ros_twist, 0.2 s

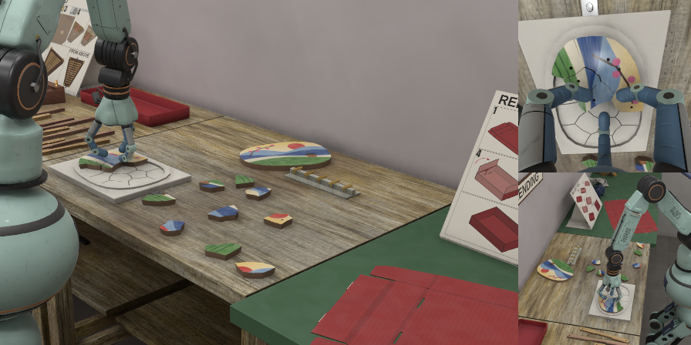R 330 254 39, 0 11 -99, 87 -50 -5, 38, tips 0 -27 132, 23 13 132, -24 13 133. Base. Camera -548 -1307 660, 60 72 -35, 77 -64 1

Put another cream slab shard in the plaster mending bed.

twist: {linear: {x: 0.097, y: -0.128, z: 0.060}, angular: {x: -0.06, y: 0.01, z: -0.17}}
gripper: {position: 0.038}
thumb: {thumb_x: 0.000, thumb_y: 0.000, thumb_z: 0.000}
index: {index_x: 0.000, index_y: 0.000, index_z: 0.000}
middle: {middle_x: 0.000, middle_y: 0.000, middle_z: 0.000}
cmd_vel: {linear: {x: 0.000, y: 0.000}, angular: {z: 0.00}}
